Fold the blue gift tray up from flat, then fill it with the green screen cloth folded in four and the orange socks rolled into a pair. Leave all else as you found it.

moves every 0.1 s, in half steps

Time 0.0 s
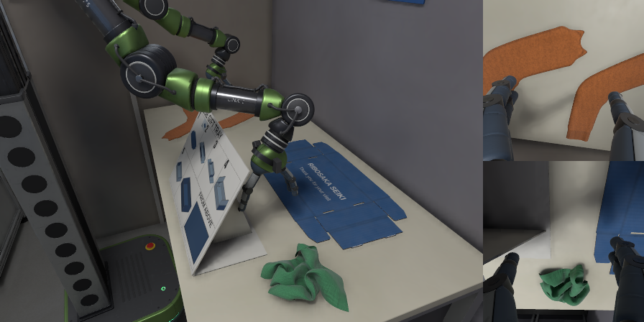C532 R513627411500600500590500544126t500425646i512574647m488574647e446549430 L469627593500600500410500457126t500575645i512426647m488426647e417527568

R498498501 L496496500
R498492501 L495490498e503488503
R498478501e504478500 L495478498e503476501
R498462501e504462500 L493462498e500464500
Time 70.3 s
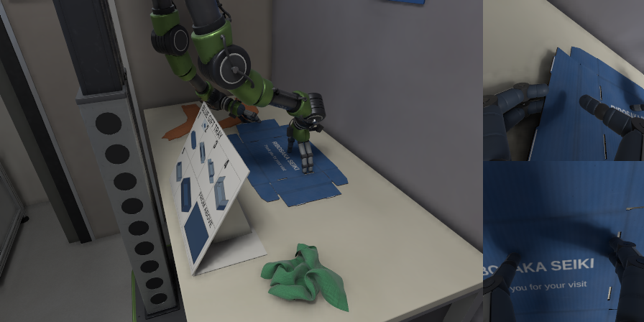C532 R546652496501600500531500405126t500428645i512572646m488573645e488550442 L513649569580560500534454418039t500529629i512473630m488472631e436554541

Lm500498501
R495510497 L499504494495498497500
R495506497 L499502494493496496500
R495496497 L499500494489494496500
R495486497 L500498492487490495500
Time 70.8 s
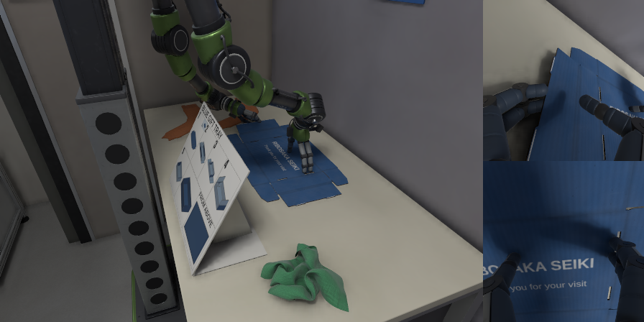C532 R546652496501600500531500405126t500428645i512572646m488572645e488551442 L513649569581559500534453419040t500529629i512472630m488472631e436554541

R495476497 L502496490483488494500
R497466497m500499501 L502494490481486492500
R498462498 L502492490481484492500
R500462498 L502492492481484494500
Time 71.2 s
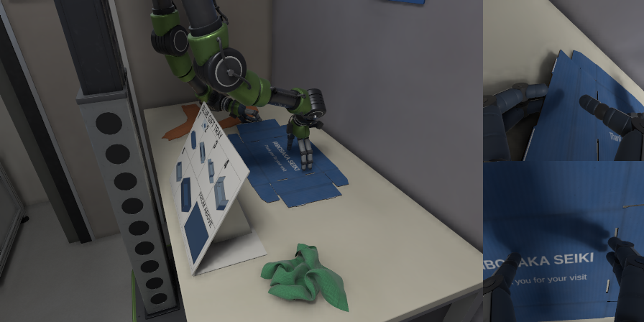C532 R546648495500600500531500405125t500429645i512571647m488570647e485552440 L514648568582557501538446425041t500529629i512472630m488471631e436554540

R500464498500504500500 L501490496483484494500
R502468500500506500500 L502488498482484496500m500500499
R508472502500514500500 L502486500484484497500m500501499
R514476503500520500500 L502486500484484497500
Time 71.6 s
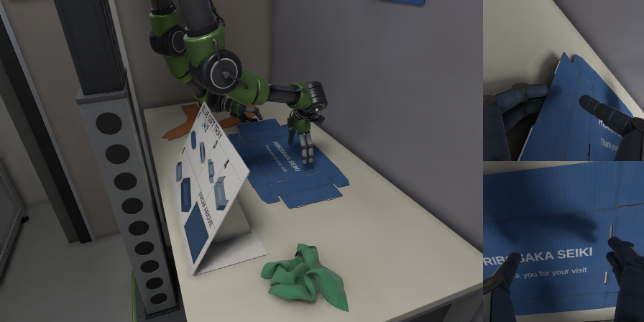C532 R546643496500600500528500404125t500429645i512571647m488570647e483552439 L515646568583556502543438434041t500529629i512472630m488471631e435554538

R518480504500526500500 L502486500484484497500
R518484504500530500500 L502486500484484497500m500501499
R520484504500532500500 L502486502484484497500m500502499
R518484504500532500500 L502486502484484497500
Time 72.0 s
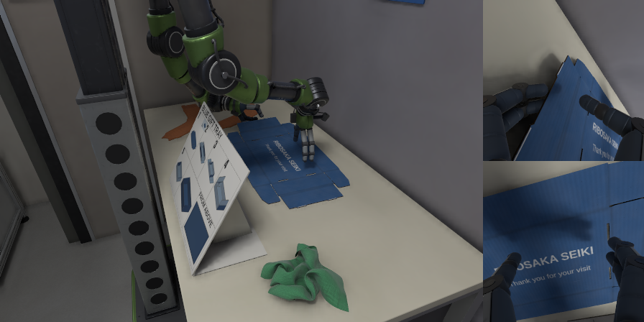C532 R549640496500600500516500401125t500429645i512571647m488570647e482552439 L515645568584555505547433442040t500529629i512472630m488471631e433554536

R518484504500532500500 L500484500488488499500
R518484504500530500500 L500480500
R520484504500530500500 L500476500m500501500
R520484504500530500500 L500474498497498503500
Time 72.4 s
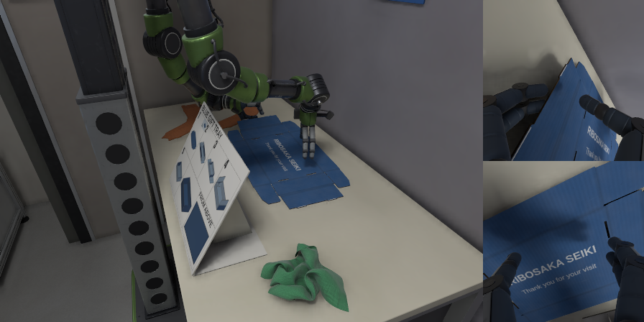C532 R552637497499600500497500400125t500429645i512571647m488570647e482552439 L516642568583555506550430450040t500529629i512472630m488472630e431554532

R520484504500530500500 L500472498
R520484504500532500500 L498472498499500504500
R520484504500532500500 L498472500
R520484504500532498500 L498470498500500502500
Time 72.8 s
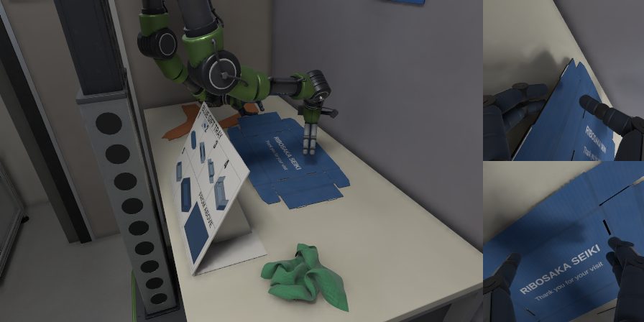C532 R555635498499600500482500402125t500429645i512571647m488570647e482552439 L516638568582557506552430450040t500529629i512472630m488472630e427554527

R518484504500530498500 L498470498500500502500
R518484504500530498500 L498472498499500504500
R520482504500530500500 L498472498
R519482506500530500500 L500472498
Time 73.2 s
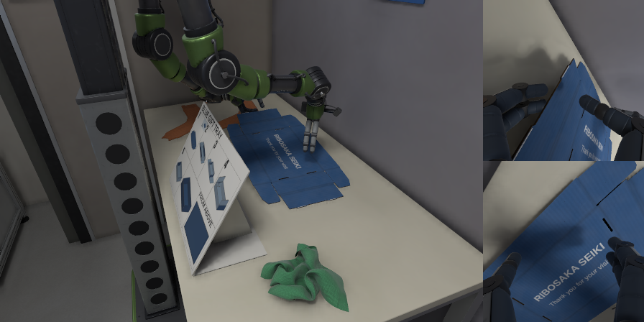C532 R559633498499600500464500407125t500429645i512571647m488570647e482552439 L516633568581558506553431451040t500529629i512472630m488472630e425553524

R519482506500530500500 L500472498500500502500
R520484504500530500500 L500472498500500502500
R520484504500530500500 L498472498
R518484504500530500500 L498474498500500502500
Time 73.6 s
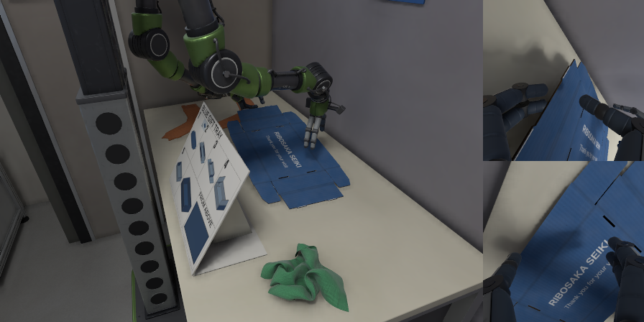C532 R562630499499600500449500414125t500429645i512571647m488570647e483552440 L516629568580559505554432451040t500529629i512472630m488472630e422552521

R514486503500524500500 L498478498m500500501
R510490502500518498500 L498484500
R506494501 L498490500
R502496500500506500500
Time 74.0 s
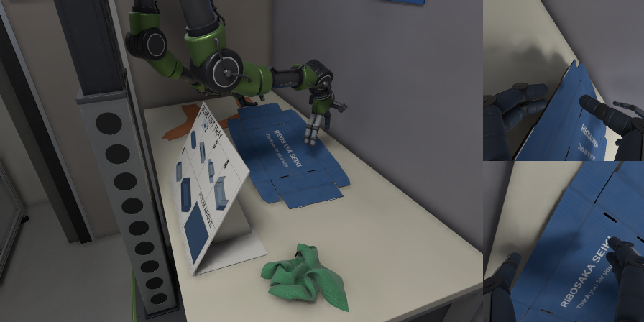C532 R564629500499600500440500420125t500429645i512571647m488570647e483552440 L516627568580560505554432451040t500529629i512472630m488472631e421552519

hold
L498498498m500500499
hold
hold
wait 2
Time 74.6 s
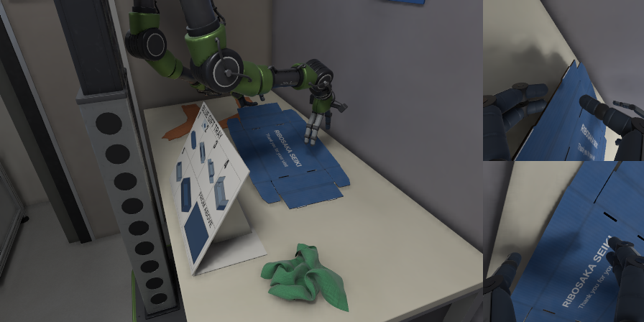C532 R564629500499600500439499421125t500429645i512571647m488570647e484552441 L516626568580560505554432451040t500529629i512472630m488472631e421552519

L496498499
hold
Lm500501499
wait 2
Rt500504502i500498501m500498501 Lm500501500
Rt500529509i500489505m500490505
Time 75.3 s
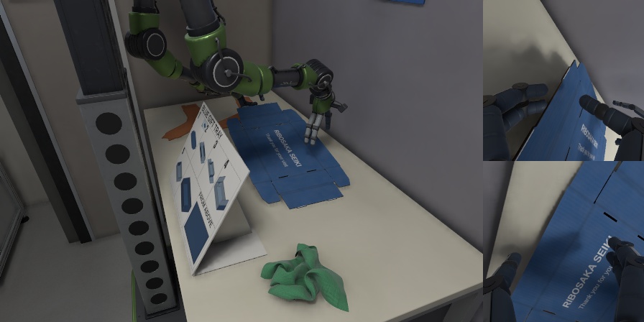C532 R564629500499600500439499421124t500429645i512571647m488570647e484552441 L516626568580560505554432451040t500529629i512472630m488472630e421552519

Rt500559509i500468509m500470509
Rt500583496i500450508m500453509
Rt500584478i500448504m500453505
Rt500559474i500469501m500468501
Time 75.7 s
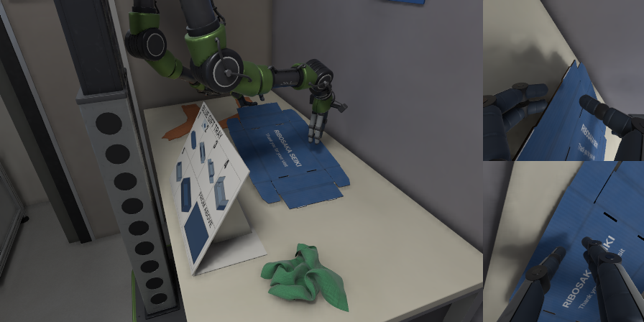C532 R564629500499600500439499421004t500509649i512528657m488531657e483552441 L516626568580560505554432451040t500529629i512472630m488472630e421552519

Rt500531481m500485499
Rt500513491m500490499
Rt500504497i500479491m500479491 Lm500500501
Rt500494500i500480477m500480477
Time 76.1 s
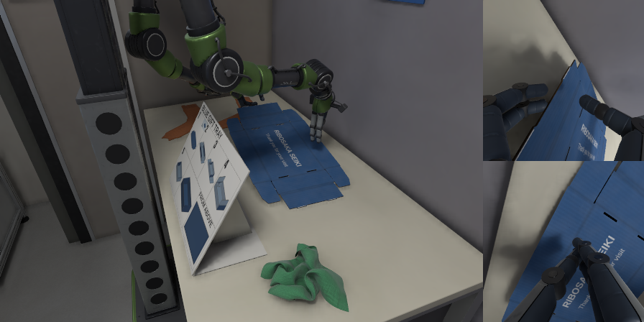C532 R564629500499600500439499421000t500520644i512519655m488520655e483552441 L516626568580560505554432451040t500529629i512472630m488472631e421552519

Rt500483501i500485460m500485459
Rt500480501i500495457m500494457
Rt500480503i500498468m500499472
Rt500480509i500502485m500501484 Lm500500499
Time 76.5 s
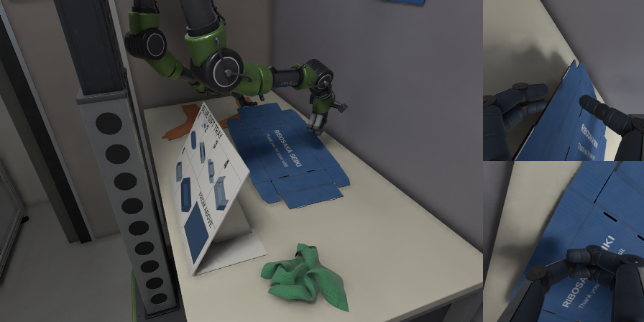C532 R564629500499600500439499421000t500524628i512512621m488513621e484552441 L516626568580560505554432451040t500529629i512472630m488472631e421552519

Rt500478514i500500487m500500490
Rt500477515i500501489m500501492
Rt500479513i500495503m500495503
Rt500479514i500494501m500494501
Rt500479515i500492496m500492496
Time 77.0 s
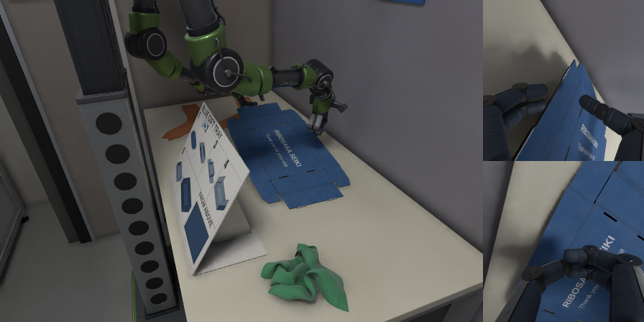C532 R564629500499600500439499421000t500520629i512509622m488509623e484552441 L516626568580560505554432451040t500529629i512472630m488471631e421552519

Rt500478514i500491491m500491491
Rt500478513i500491491m500490491 Lm500501499
Rt500478513i500490491
Rt500478514i500490491m500490491 Lm500501500
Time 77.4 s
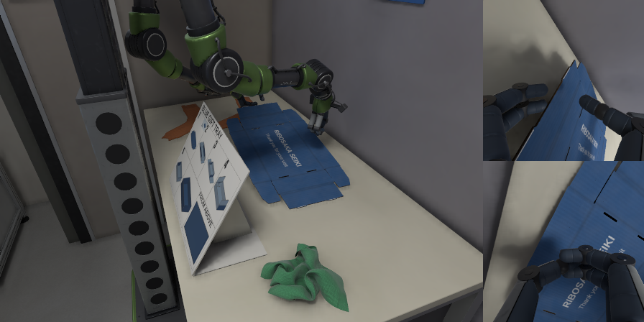C532 R564629500499600500439499421000t500515631i512503623m488504623e484552441 L516626568580560505554432451040t500529629i512472630m488472630e421552519

Rt500478514i500490490m500490490
Rt500478513i500490490m500490490
Rt500478513i500490490m500490490
Ri500490490m500490490
Ri500490490m500490490
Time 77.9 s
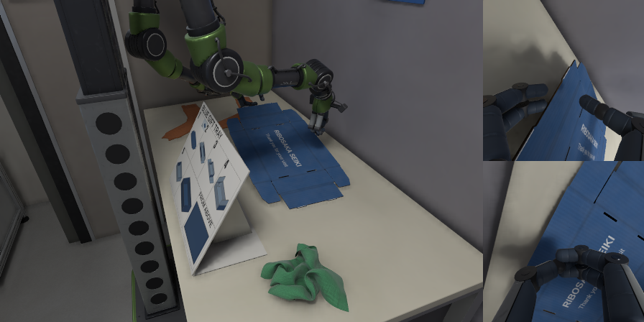C532 R564629500499600500439499421000t500510633i512499625m488499625e484552441 L516626568580560505554432451040t500529629i512472630m488472631e421552519

Ri500490490m500490490
Ri500490490m500490490
Ri500490490m500489490
Ri500489489
Ri500489489m500489489
Ri500489489m500489489
Rm500489489
Ri500489489m500489489
Ri500489489m500489489
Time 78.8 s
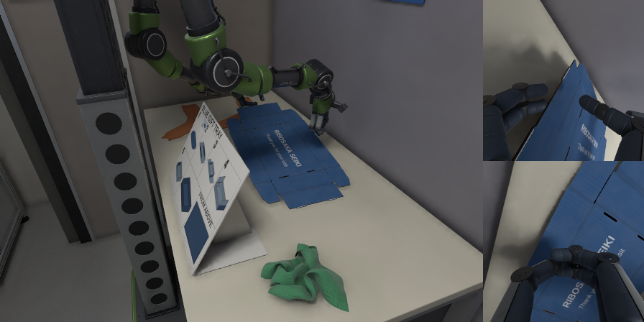C532 R564629500499600500439499421000t500505637i512492627m488493627e484552441 L516626568580560505554432451040t500529629i512472630m488472631e421552519

Rt500486509i500489489m500489489
Ri500489489m500489489
Ri500489489m500489489
Rm500489489
Rt500491507i500505506m500505506
Ri500514509m500514509
Rt500491506i500514509m500514509
Ri500515509m500515509
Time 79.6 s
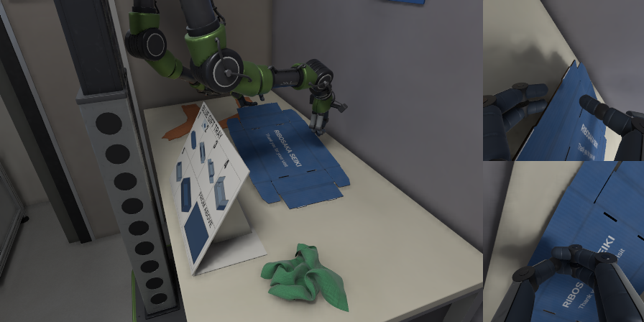C532 R564629500499600500439499421000t500505639i512494632m488495632e484552441 L516626568580560505554432451040t500529629i512472630m488472631e421552519

Ri500515508m500515508
Ri500515508m500515508
Ri500515508m500515508
Ri500515508m500515508
hold
Rm500515508
hold
Ri500515508
Rm500515508
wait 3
R500500498
R502502498
R507504497498500500500m500515508
R507506497498502502500
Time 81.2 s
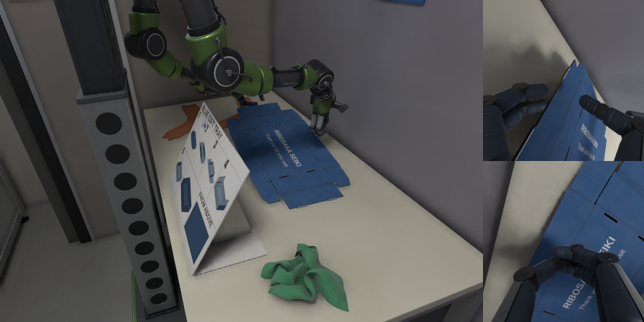C532 R565629500499600500439499421000t500505639i512496633m488496634e484552441 L516626568580560505554432451040t500529629i512472630m488472631e421552519

R507506495
R507506497498502502500
R509504498
R509504498498502502500
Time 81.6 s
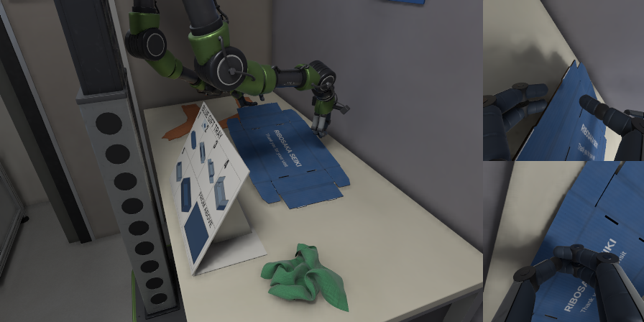C532 R566630500498600498438498421000t500505639i512496633m488497634e486551442 L516626568580560505554432451040t500529629i512472630m488472631e421552519

R509506498
R509506498
R507506497498502502500
R509506498
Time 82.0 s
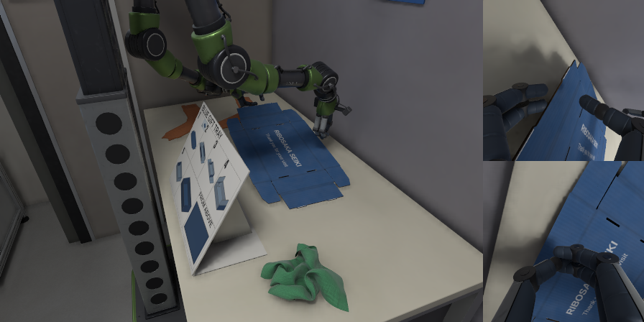C532 R568631499497600497437496422000t500505639i512496633m488497634e488551443 L516626568580560505554432451040t500529629i512472630m488472631e421552519

R509504498m500515508
R509504496498502502500
R507506495
R507506495
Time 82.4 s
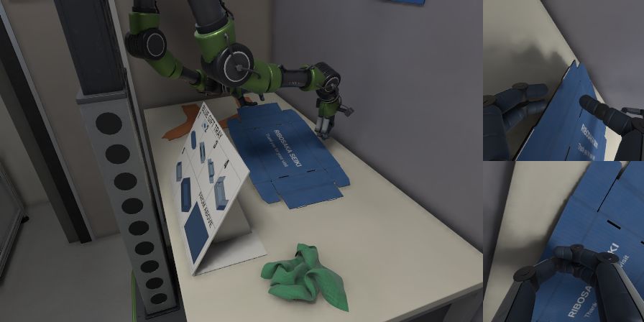C532 R569632499496600496437495423000t500505639i512496633m488497634e490550444 L516626568580560505554432451040t500529629i512472630m488472631e421552519

R507506497498502502500
R509504498
R509504498 Lm500500501
R509506498498502502500
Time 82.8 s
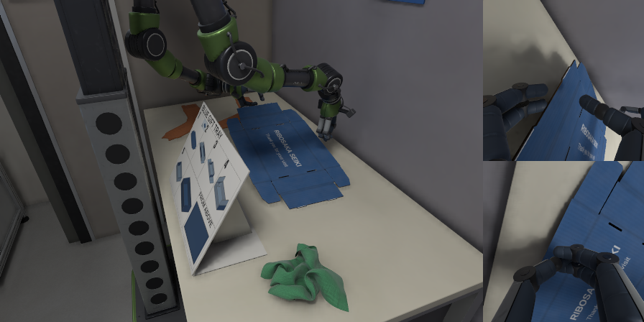C532 R571633499495600495436494423000t500505639i512496633m488497634e492549445 L516626568580560505554432451040t500529629i512472630m488472631e421552519

R507506497
R509506498 Lm500501500
R509504496498500502500
R509504496m500515508 Lm500501499
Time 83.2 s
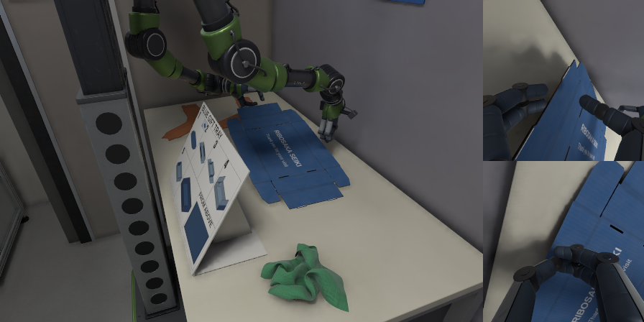C532 R572634498495600494436492424000t500505639i512496633m488497634e494548446 L516626568580560505554432451040t500529629i512472630m488472632e421552519

R509504498498502502500
R507506497
R509506498500502502500
R509506498500502502500
